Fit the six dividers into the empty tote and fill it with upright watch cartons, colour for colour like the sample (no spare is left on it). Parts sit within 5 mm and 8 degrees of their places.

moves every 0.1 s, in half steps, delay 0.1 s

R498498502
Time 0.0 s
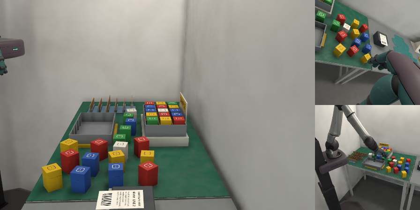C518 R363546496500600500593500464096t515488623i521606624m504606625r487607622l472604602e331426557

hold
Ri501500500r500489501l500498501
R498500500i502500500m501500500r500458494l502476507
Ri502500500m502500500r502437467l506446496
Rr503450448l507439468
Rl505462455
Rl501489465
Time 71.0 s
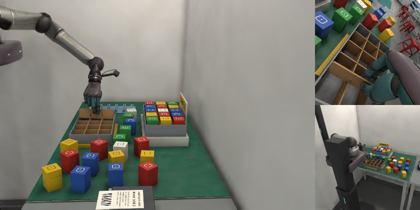C518 R435609578499600493505493400000t515538624i524552626m506552625r490543556l478542551e360513633

hold
hold
hold
R496506498502502496500t501512496i499494498m500494498l500500501
R496516498502502492500t502521491i497490496m500490495r500499501
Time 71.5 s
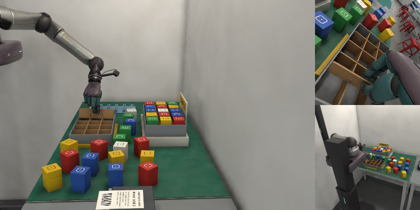C518 R435609579499600493505493400000t515538624i524552626m506552625r490543556l478542551e359513634

R496530496t503529487i496486494m499486493
R496540498502500496500t504529486m499486492
R498544498i497485494r500501499
R498542498t502521491i498489495m498489494
R496528498t501507498i498496499m502495498r499500500
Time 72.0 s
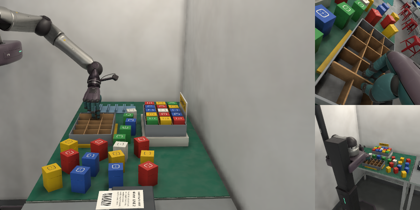C518 R435616579502600494504494400000t514540623i525551626m504552625r490543556l478542551e360516633

R498514498t500499500i497502500m503501500r500499501
Rt500497500i499504500m501503500
Rt500495500i500506500m501505500
Rt500494500i500509499m500508499r500499504l500500502
Ri500506500m499506500l501498505
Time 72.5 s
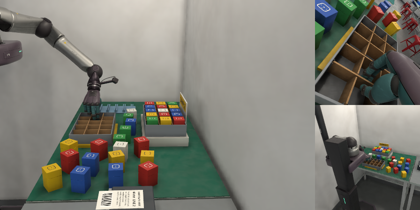C518 R434619579502600494504494400006t515535624i523557626m508556625r490542557l478542552e360519632

Rt500499500i501503499m499503500l500499503
R498494498i501500500r500500502l501498504
R498474498r500500502
R498450498500498500500m499500500l501499503
R502438498500484500500r500500502
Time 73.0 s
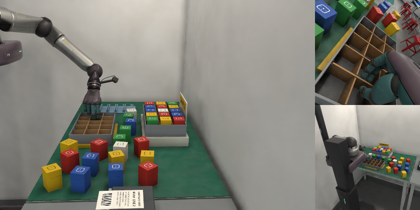C518 R434617579502600494504494400013t515533624i524561625m507561625r490541562l479539557e360518633

R504440498500470500500t500493500i500507500m499507500r500500502l500500502
R512450497500458500500t500481500i500519500m500519500r500500502e477456511
R520456497500454502500t500480500i500520500m500520500e488460509
R528466495500452502500t500486500r500499501e500464502
R536472496500452502500m500505500r500499501
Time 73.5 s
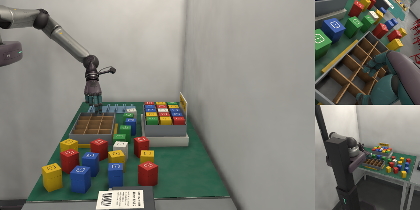C518 R437606578503600495527495404049t515515624i524579626m506579625r490541565l478539560e357508635

R540484494502452502500
R544488496502452502500
R544494494502452500500
R544496494502452500500
R544498494500452500500
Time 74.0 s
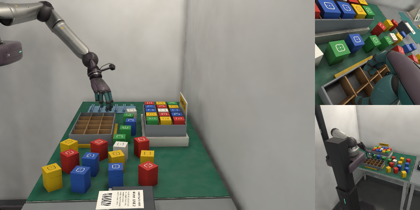C518 R446604578502600497559496419055t515512624i524582625m506582625r490540566l479539560e363499632

R544498494500452502500
R546498496500452502500
R546498496502452502500
R546498496502452500500
R546498494502452500500
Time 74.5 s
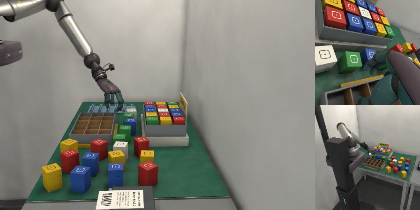C518 R455604577501600498583498444055t515512624i524582625m506582625r490540566l479539560e379487622

R544498494502452500500
R546498496502450502500
R546498496504450502500
R546498496504452502500
R544500494504452500500
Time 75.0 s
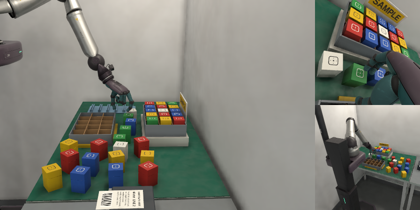C518 R465604577500600499597500476055t515512624i524582625m506582625r490540566l479539560e397476601

R542502496502456500500
R530502496502468500500
hold
hold
hold
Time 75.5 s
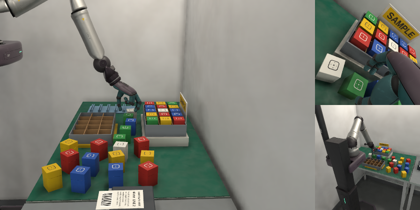C518 R472604576500600500600500499055t515512624i524582625m506582625r490540566l479539560e407473581

hold
R498514498
R498530498
R498544500
R500544500
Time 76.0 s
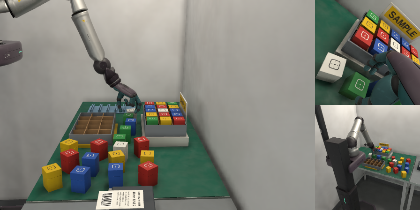C518 R472607576500600500600500500055t515512624i524582625m506582625r490540566l479539560e408475581

R500530500
hold
hold
Rt500507500i500494500m500494500
Rt500513500i500488500m500488500
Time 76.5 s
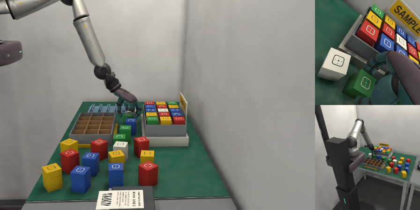C518 R472612577500600500600500499055t515512624i524582625m506582625r490540566l479539560e410480581

Rt500504500i500495500m500495500
Rt501504500r500500499l500500499
Rt501509498i499498499m500498498r500500497l501500497
Rt501513498i499496499m500496498
R498496498t501511498i499495499m500495499r500500497l501501497
R498476498t500511498i500493499m500493499r500500497l501501497
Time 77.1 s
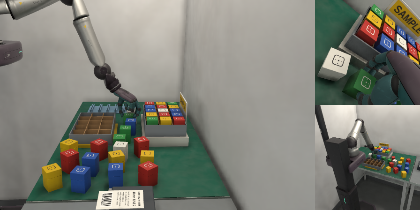C518 R472612577500600500600500499041t515520624i524576625m506576625r490540563l479539557e410480582

R498450498
R494416500r500500497l500500498
R486396503500498500500t501512498l500500498
R457402516500496500500r500501497l500500498
R426426528500492500500
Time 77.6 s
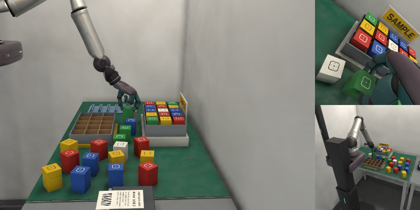C518 R472602577500600500600500500040t515520624i524575625m506575625r490540559l479540554e406470580

R400456539500490500500l500501498
R392478543500490500500r499501499
R400492537500492500500
R420498528500494500500
R449498517r500501499l500501500
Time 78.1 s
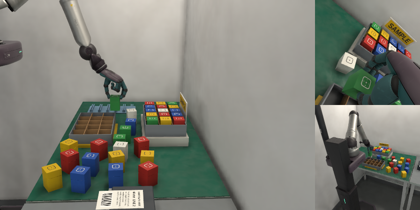C518 R454592584500600500600500506040t515520624i524575625m506575625r490541557l479541551e396458587

hold
hold
hold
hold
R498520498
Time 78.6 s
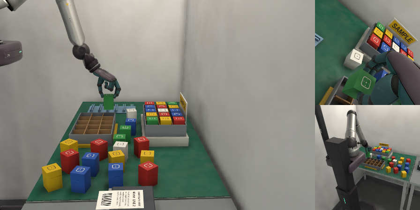C518 R448592587500600500600500507040t515520624i524575625m506575625r490542556l478542551e393457590

R498544498
R498574498498500500500
R498588500
R498586500
R498572500t501509499i499495500m500495499
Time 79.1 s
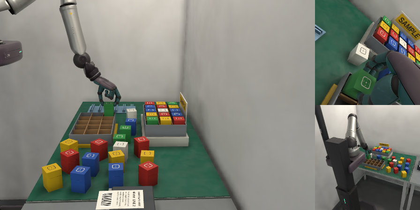C518 R448604587500600499600500507040t515520624i524575625m506575625r490542556l478542551e398466593

R498546498t500503500i500498500m500498500
Rt500499500i500501500m500501500
Rt500497500i500503500m500503500
Rt500497500i500504500m500504500
hold
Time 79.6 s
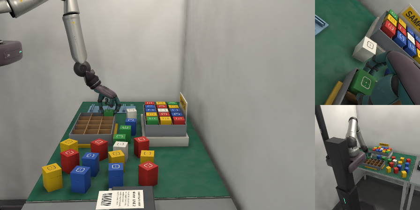C518 R448612587500600499600500507045t515517624i524577625m507577625r490542556l478542551e401475595

Rt500497500r500499502l500499502
Rr500499504l501498503
R498494496r500499503l501498505
R496474492500502500500r500499506l500499504e488478501
R493452480500504500500t500498500i500502500m500502500
R483450445500510500500r500499504l500500502
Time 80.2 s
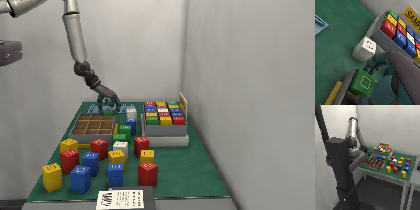C518 R448611587500600499600500507050t515514624i524579625m507579625r490541561l479539556e401474595

R475460407500518500500r500500502
R466478374500524500500r500500502l501500502
R463490362500526500500
R461496358502526500500
R461500358502526500500l500500501
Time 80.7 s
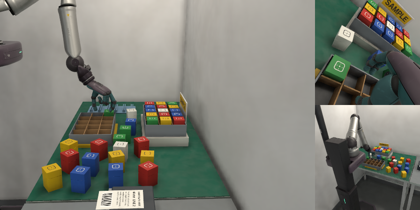C518 R443604569500600499600500495054t515512624i524581625m507581625r490540566l479539559e402467586

R461500356502526500500
R459500356500526500500e530508413
R459498356500526500500e525508411
R459498358500526500500e521508407
R459498358500526500500e517508401
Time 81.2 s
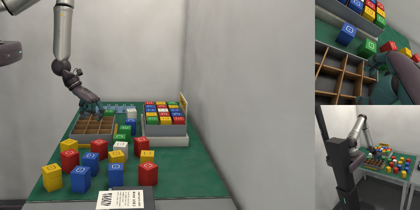C518 R435604539500600500597500476054t515512624i524581625m507581625r490540566l479539560e409468568

R461500358500526500500e513508397
R461500358500526500500e507508394
R461502362500526500500e501508396
R466504380500522500500e498510412
R473506405500518500500e497512432
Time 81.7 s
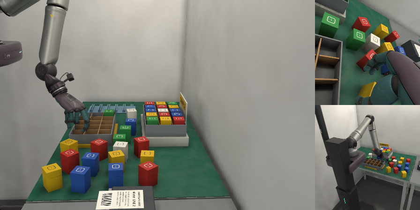C518 R428604510500600500591500459054t515512624i524581625m507581625r490540566l479539560e411470546

R483504441e498508458
R491502472500506500500e499504480
Re500502494
hold
hold
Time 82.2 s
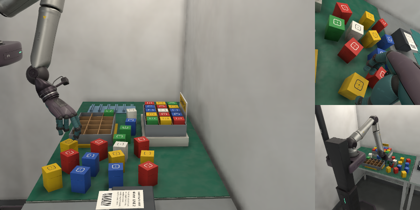C518 R424605498500600500587500451054t515512624i524581625m507581625r490540566l479539560e411471537

hold
hold
R498498502
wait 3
R500516500
R500532500
R500544500
R500542498
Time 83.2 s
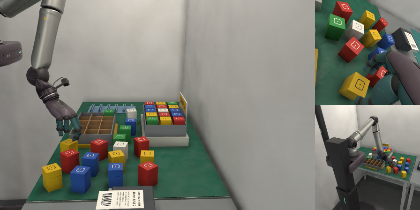C518 R425607498500600500587500451054t515512624i524581625m507581625r490540566l479539560e412473537

R500530498
hold
hold
Rt500506500i500494500m500494500
Rt500502500i500499500m500499500
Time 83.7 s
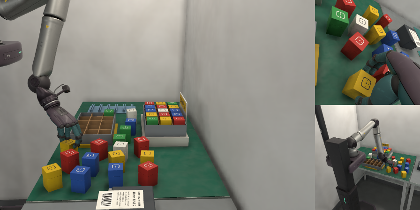C518 R425612498500600500587500451054t515512624i524581625m507581625r490540566l479539560e414479536

Rt501507500i499497500m500497500r500500499l500500499
Rt500504500i500495500m500495500r499500500l500499500
Rt500504500i500495500m500495500r500500501
Rt500499500i500495500m500495500r500500501l501500501
Rt500503500i500499500m500499500l501500500
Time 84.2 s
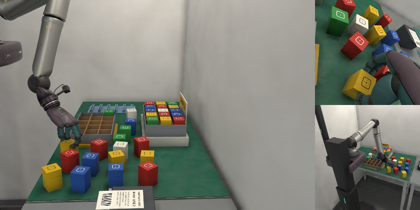C518 R425613498500600500587500451043t515518625i524575626m507575626r490540566l478539559e414479536

Rt501509499i499497500m500498499r500500498l500501498
Rt501515497i499496499m500496498r500500497l500500497
Rr500500497l501500497
R498494500t501514497i500492498m499493498r500500497l501501497
R498474500t501513498r500500497
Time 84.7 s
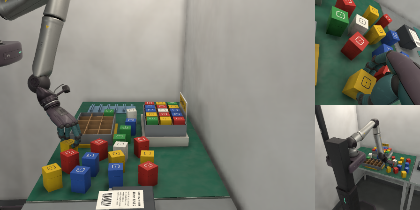C518 R425613498500600500587500451040t515520624i523575626m507575625r490540564l479539557e414479536

R498444502r500500497l500500498
R500410508500498500500r500500497l500500498
R505390520500494500500e451388528
R515404555500486500500i499493499r500501497l500501498
R527432592500478500500
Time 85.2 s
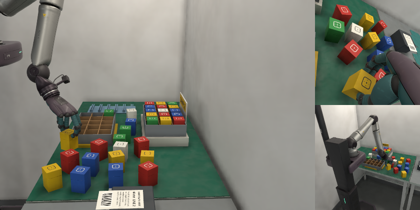C518 R425601499500600500588500452040t515519624i524574625m506574625r490540560l479540554e409467538

R536466620500472500500
R541484632500470500500r500501499l500501499
R541494636500468500500
R541498638500470500500
R541498638502470500500t500514498r499501499l500500499e488496587
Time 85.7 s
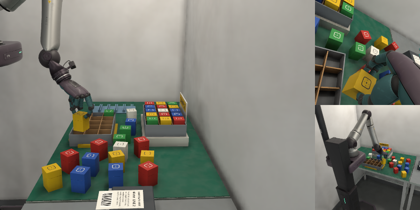C518 R433592521500600500595500469040t515519624i524574625m506574625r490541557l478542552e404457554

R541498638502470500500e484496585
R541498638500470500500e482498579
R541498636500468498500e480500573
R541498636500470498500
R539498632502470500500
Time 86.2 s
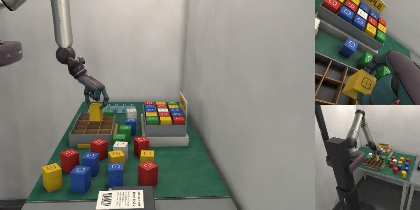C518 R442592550500600500600500490040t514519624i524574625m506574625r490542556l478542551e401456571

R534498614500476500500
R528498590500482500500
R515498557
R507498528502494498500
hold
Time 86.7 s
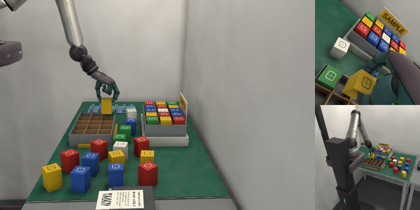C518 R449592572500600499600500506040t514519624i524574625m506574625r490542556l478542551e398457581

hold
R498498496500500500500
R498498498
hold
hold
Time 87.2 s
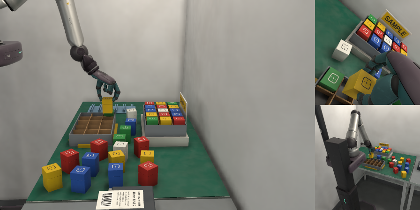C518 R449592573500600500600500507040t514519624i524574625m506574625r490542556l478542551e398457581

R500520498
R502542496
R502572496
R502588496498502500500
R502586498
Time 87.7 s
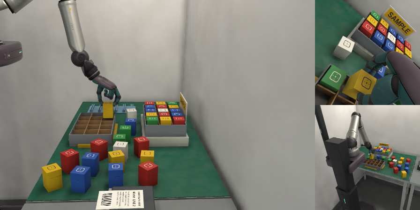C518 R450600573500600500600500507040t514519624i524574625m506574625r490542556l478542551e401462583

R500572498t501510498i499495499m500495499r500501500
R500544498500500498500t500504500i500498500m500498500
R498522498t500499500i500501500m500501500r500499500
Rt500497500i500503500m500503500r500499500
Rt500496500i500505500m500505500
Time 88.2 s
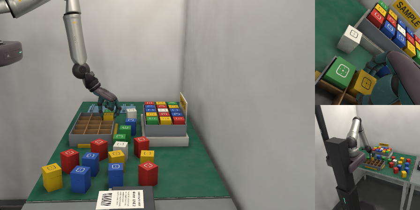C518 R450611573500600499600500507043t514517625i524575625m506575625r490542556l478542551e406475586

hold
Rt500497500i500502500m500502500r500500502l500499501
Rr500500504l500499503
R498494498t501500500r500499503l501498504
R498474492r500499506l501500504
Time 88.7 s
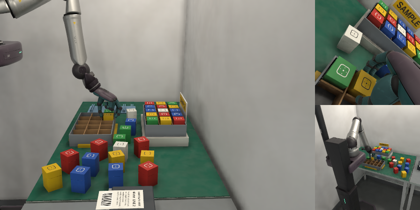C518 R450611573500600499600500507051t514513625i523579625m506579625r490542559l478540553e406475586

R499454482500502500500t501498500i500503500m500502500l501500502
R499450444500504500500t500498500r500500504l500500502e498454458
R499460406500506500500i500502500m500502500r500500502l500500502e512464428
R498478374500506500500r500500502e525480403
R497490360502506500500l500500502e530492389
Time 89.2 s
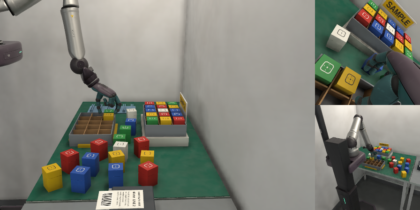C518 R450604564500600499600500505055t515512625i524582625m506581625r490540565l478540557e405469580

R497496356502508500500e526498385
R495498354502508500500
R497498354500508500500
R497498354500508500500
R497498356500508500500l501499501
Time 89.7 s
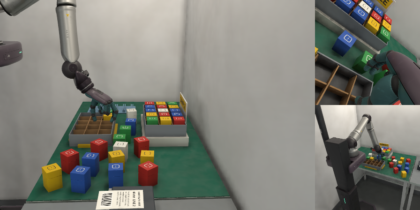C518 R450603534500600499600500499055t515512625i524582625m506582625r490540566l478540559e410468557

R495500356500508500500
R497498354500508500500e491510391
R497498354500508500500
R497498354500508500500
R497500356500508500500
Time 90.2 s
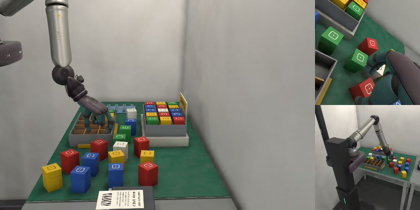C518 R450603504500600500600500494055t515512625i524582625m506582625r490540566l479539560e409469533

R495500358500508500500
R497500362500508500500
R496502380e479528431
R497506406500504500500
R497504442
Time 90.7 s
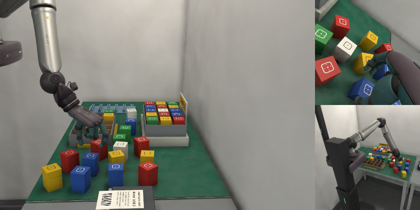C518 R450604476500600500599500489055t515512625i524582625m506582625r490540566l479539560e404473513

hold
hold
hold
hold
R500514502498502500500
R502530502
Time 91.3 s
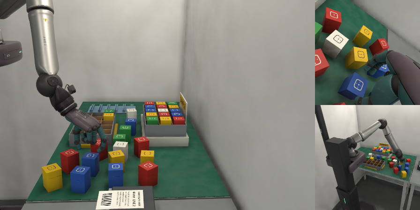C518 R450604471500600500599500488055t515512625i524582625m506582625r490540566l479539560e403476510

R502542502
R500542502
R500530502500502498500
hold
hold
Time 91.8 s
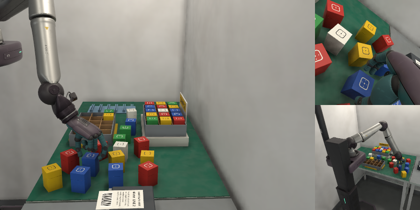C518 R450612471500600500599500487055t515512625i524582625m506582625r490540566l479539560e405482509

Rt500506500i500494500m500494500
Rt500512500i500488500m500488500
Ri500489500m500489500
Rt500502500i500500499m500500499
Rt501507498i500500499m500500498r500500498l500500498
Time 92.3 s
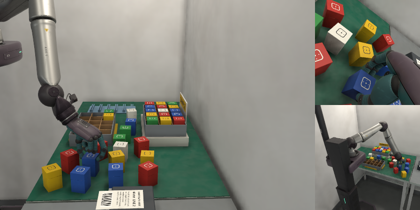C518 R450612471500600500599500486041t515517625i524574626m506574626r490540566l479539560e405483509

Rt501513497i499498499m500498498r500500497l501500497
R498494500t501511498i499496500m500496499
R498472500t500511498i499492499m500492499r500500497l501501497
R498446502r500500497
R498412508l500500498
